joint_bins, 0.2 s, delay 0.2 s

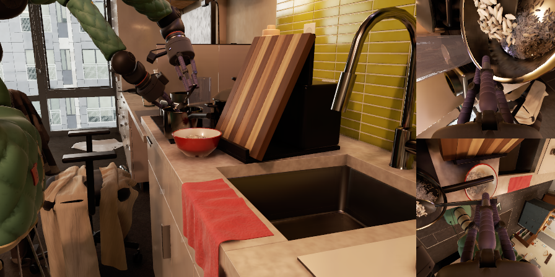R joints -38 65 6 50 -46 90 14, 603 95 1107, 15 -54 -83, 54 -66 53, 20. L joints 9 -4 64 87 -135 27 76, 588 286 1005, 70 21 -68, -34 -74 -58, 14. Torso joints 303. Camera 353 -933 1205, 27 93 -24, 96 -28 0

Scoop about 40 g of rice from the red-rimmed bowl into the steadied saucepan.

121 149 121 110 104 145 116 1 128 128 128 128 128 128 128 19 128
